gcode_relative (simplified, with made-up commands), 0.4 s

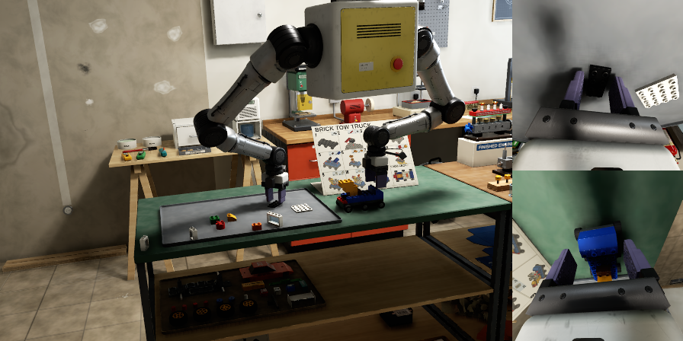R 142 -168 914, 1 0 -100, -98 19 0, 77. L 342 155 849, 0 0 -100, -82 -57 0, 43. Camera -1247 892 1436, 89 -37 -26, -40 -92 -6

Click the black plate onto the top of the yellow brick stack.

T1 G91 G1 X0.0 Y-0.1 Z-44.8 A-0.2 B0.2 C0.0 S76.9
T2 G91 G1 X0.4 Y-0.3 Z-7.9
